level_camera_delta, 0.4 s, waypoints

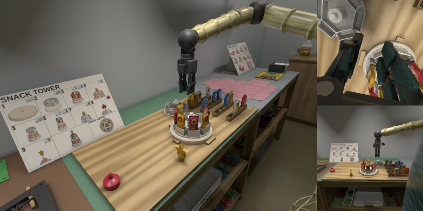R 125 290 801, 0 100 -1, 69 -1 -72, 34. Base. Camera 1246, -2 42 91, 100 5 0

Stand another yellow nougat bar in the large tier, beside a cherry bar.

R548516591501501499500 B500500500
